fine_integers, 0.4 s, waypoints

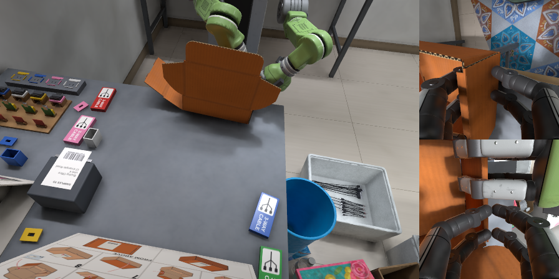R 558 109 90, 6 46 -88, 2 88 47, 0, tips 19 -3 143, 18 11 147, -18 10 147, -18 -5 145. L 490 115 32, -2 -54 -84, 4 84 -54, 9, tips 18 10 144, 18 -15 145, -18 -15 145, -18 10 144. Base. Camera 1183 46 634, -61 -7 -79, -16 99 3
55778,10851,8964,538,29987,7404,0,1895,-307,14348,1842,1104,14687,-1842,1050,14693,-1842,-479,14470,49002,11499,3237,-702,-30018,8825,907,1826,991,14418,1842,-1516,14479,-1842,-1504,14479,-1842,990,14417,0,0,0

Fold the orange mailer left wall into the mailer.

55535,10737,7308,557,30106,7234,2364,1795,-2976,15172,1842,958,14644,-1842,948,14641,-1842,-2509,15144,48988,11399,3280,-708,-29968,8885,0,1836,655,14318,1742,-1205,14388,-1892,-1084,14276,-1942,352,14104,-3,-1,0
